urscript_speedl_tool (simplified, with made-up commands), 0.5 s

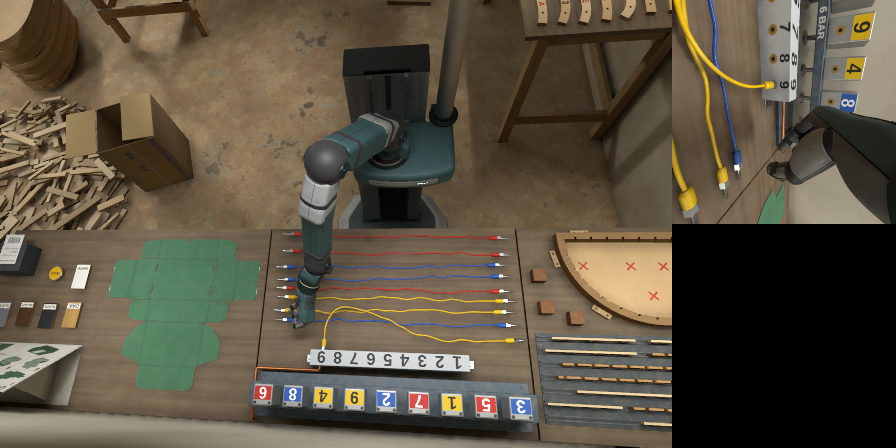R -314 1296 221, -68 72 -11, 22 7 -97, 12, tips 15 28 125, 15 66 126, 6 44 74. Base. Camera 1388, -13 92 37, 99 14 0

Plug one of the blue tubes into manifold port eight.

speedl(in_tool([0.020, -0.011, 0.076, 0.02, 0.17, 0.37]), a=5)
rq_move(223)
set_thumb([0.000, 0.000, 0.000])
set_index([0.000, 0.000, 0.000])
set_middle([0.000, 0.000, 0.000])
set_base([0.000, 0.000, 0.000])
